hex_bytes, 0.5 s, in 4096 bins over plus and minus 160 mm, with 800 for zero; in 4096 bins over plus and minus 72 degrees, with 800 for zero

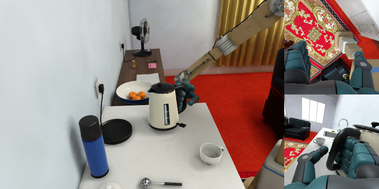R 188 576 916, -10 -4 -99, -97 -21 10, 22, tips 0 -25 180, 43 23 184, 14 23 184, -14 23 184, -43 23 184. L 801 198 341, 0 100 0, -70 0 72, 156, tips 0 97 180, 43 -93 183, 14 -93 183, -14 -93 183, -43 -93 183. Camera 701, -3 50 87, 100 6 0

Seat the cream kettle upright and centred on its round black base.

7FC805803800800800D5B800800800800800800800800800800800800800800800807803800800800800000800800800800800800800800800800800800800800800
